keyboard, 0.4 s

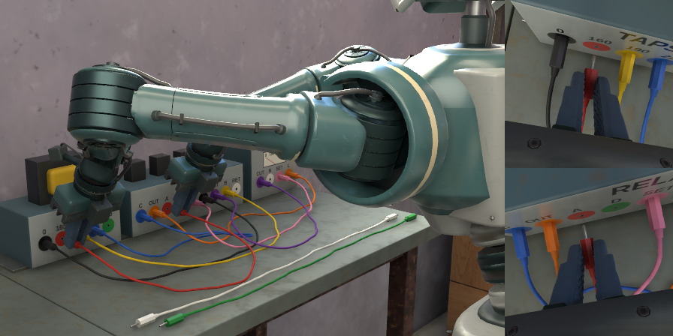R -142 416 1332, -37 87 33, 68 2 73, 12. L -307 417 1155, -37 86 34, 68 1 73, 11. Base. Camera 1253, 0 24 97, 100 0 0

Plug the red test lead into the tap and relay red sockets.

R> a20 w19 x12 L> a21 w17 x11
